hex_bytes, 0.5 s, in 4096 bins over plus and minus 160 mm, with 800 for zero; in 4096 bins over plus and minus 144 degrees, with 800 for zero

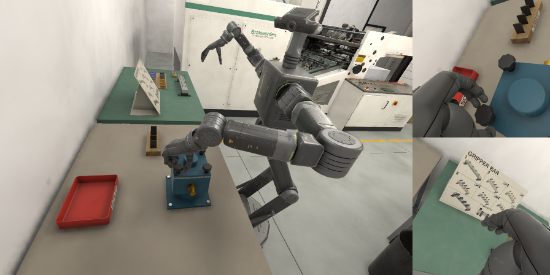R 72 275 1328, 0 100 0, -100 0 2, 96, tips 15 -12 123, 21 106 124, 4 106 125, -13 107 122, -28 104 102. L -34 455 509, 0 100 0, 88 0 -47, 37, tips 15 -21 124, 23 -73 126, 6 -73 125, -10 -40 66, -21 -39 59. Base. Camera 641, 7 54 84, 99 -13 0

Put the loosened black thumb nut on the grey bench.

8028058018008008000008008008008008008008008008008008008008008008007F98018047FD800AEF9CA800800800800800800800800800800800800800800800800800800
